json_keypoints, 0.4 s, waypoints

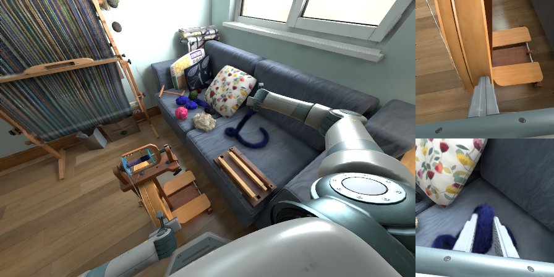R 711 -685 742, 52 -48 -70, -68 -73 0, 31. L 382 89 460, 52 6 -85, 11 -99 0, 0. Base. Head -26 47. Camera 125 -37 1302, 61 -30 -73, -43 -90 0
{"right": {"points": [649.2, -626.9, 826.1, 729.1, -666.2, 741.7, 693.9, -703.8, 741.6]}, "left": {"points": [319.9, 81.8, 562.4, 383.4, 79.0, 460.1, 381.2, 98.9, 460.2]}, "base": [0.0, 0.0, 0.000], "head": [-0.450, 0.820]}

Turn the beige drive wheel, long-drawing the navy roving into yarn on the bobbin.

{"right": {"points": [649.8, -635.2, 826.2, 727.6, -677.2, 741.7, 694.8, -711.7, 742.0]}, "left": {"points": [341.1, 84.0, 623.6, 415.8, 83.0, 529.1, 413.5, 103.1, 529.2]}, "base": [-0.1, 0.1, 0.000]}
